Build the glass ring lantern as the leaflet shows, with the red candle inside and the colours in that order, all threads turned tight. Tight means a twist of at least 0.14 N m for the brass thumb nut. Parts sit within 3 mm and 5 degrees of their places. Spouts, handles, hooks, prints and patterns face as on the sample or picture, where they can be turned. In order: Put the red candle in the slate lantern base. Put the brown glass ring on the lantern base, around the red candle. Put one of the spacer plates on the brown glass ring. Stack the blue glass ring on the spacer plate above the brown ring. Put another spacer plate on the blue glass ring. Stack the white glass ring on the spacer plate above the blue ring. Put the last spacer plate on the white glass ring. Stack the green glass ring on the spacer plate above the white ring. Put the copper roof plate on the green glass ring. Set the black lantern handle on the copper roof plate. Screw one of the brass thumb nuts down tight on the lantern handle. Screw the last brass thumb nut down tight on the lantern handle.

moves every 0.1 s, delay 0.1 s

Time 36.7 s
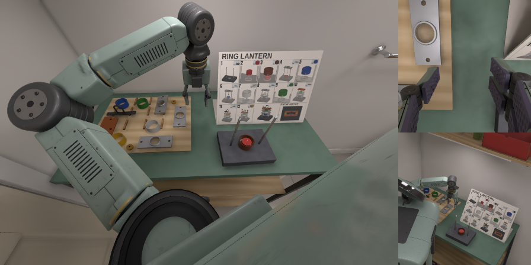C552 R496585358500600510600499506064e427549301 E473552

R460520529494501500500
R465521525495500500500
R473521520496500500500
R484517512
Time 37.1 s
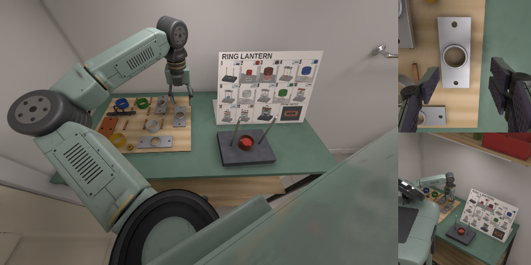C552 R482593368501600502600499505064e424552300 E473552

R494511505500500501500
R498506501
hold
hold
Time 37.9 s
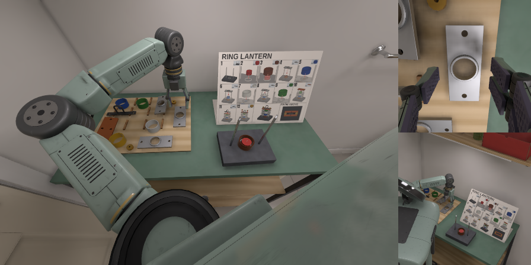C552 R477602371500600500600500505067e423556300 E473552

R500531500
R500522499
R500512500
hold
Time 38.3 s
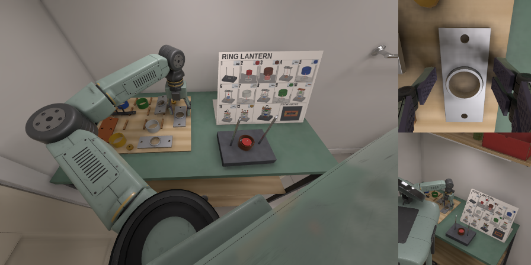C552 R477613371500600500600500505071e422562300 E473552

R500502500
R500500500
hold
R500499500500500500476
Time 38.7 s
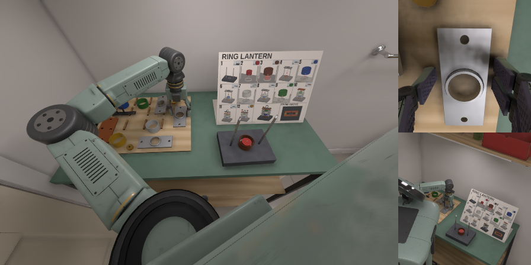C552 R477614371500600500600500505071e422562300 E473552

hold
R500500500
hold
hold
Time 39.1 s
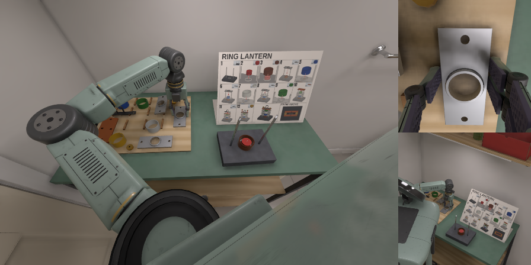C552 R477614371500600500600500505058e422562300 E473552

hold
R500499500
R501492498
R504482496500502500500
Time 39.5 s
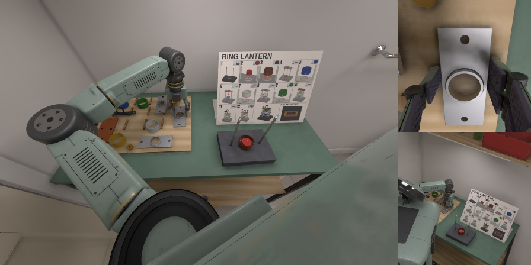C552 R477613371500600500600500505058e422562300 E473552

R509471489500508500500
R514464482500513500500
R518460476500518500500e503472493
R521461473499521500500e505469493
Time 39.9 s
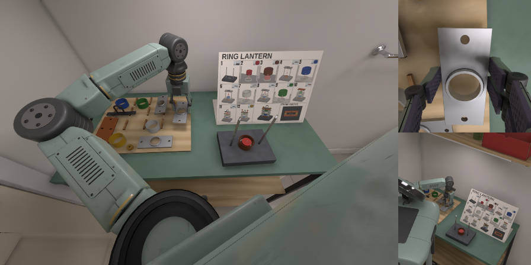C552 R482600365500600501600500491058e422557299 E473552

R523462471499522500500
R524464471499522500500
R524465471499522500500
R525465471499522500500
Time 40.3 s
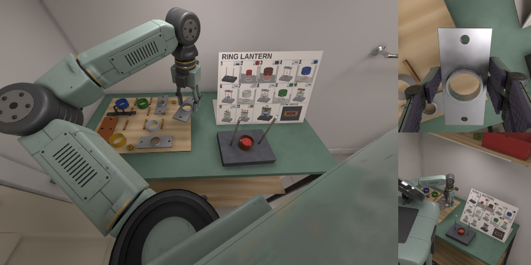C552 R492585353500600500592500460058e424546297 E473552

R527467471499522500500
R531468471499523500500
R535472472499523499500
R539475474500523499500
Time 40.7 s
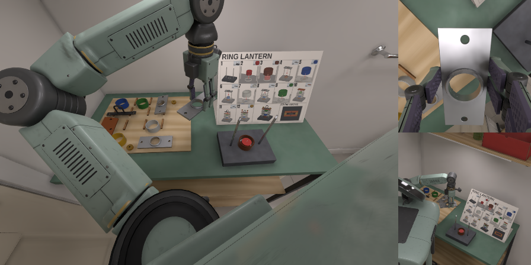C552 R504571341500600500574500432058e429540299 E473552

R542481477500522500500
R545486478499522500500
R548492481499522500500
R550496484500522499500
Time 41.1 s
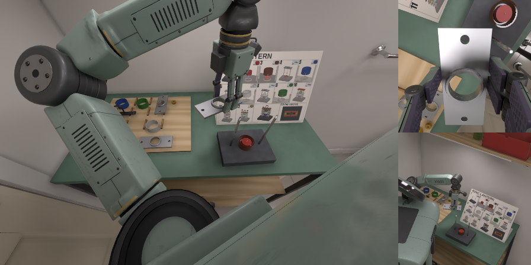C552 R522563331500600500547500412058e439535306 E473552

R549499486500522499500
R549501486500522499500e543506529
R543504488500518500500e540509526
R534506491500513500500
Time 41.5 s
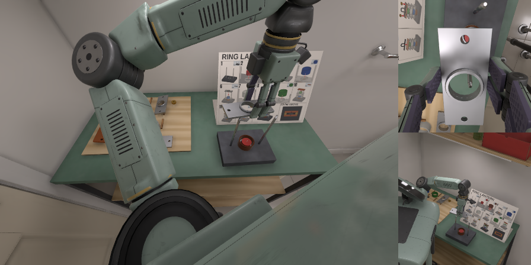C552 R543563325500600500517500401058e456534318 E473552

R521506494500507499500
R509506497500503499500
R503504499
hold
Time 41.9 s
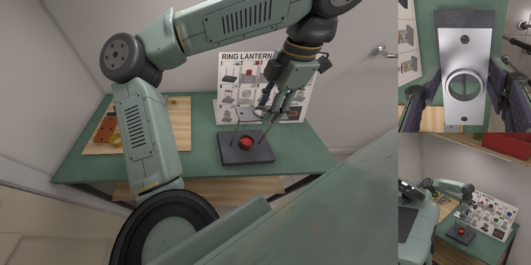C552 R551566323500600500508500400058e465535323 E473552

R500500500
hold
hold
hold
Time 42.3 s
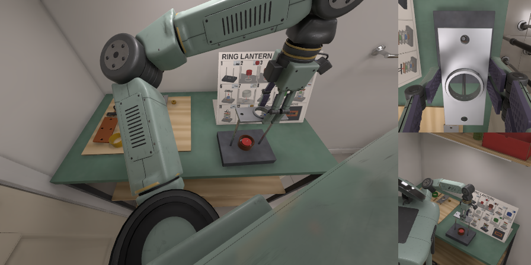C552 R551566323500600500508500400058e465536323 E473552

R500500500
R499502501
R499504501
R499505501
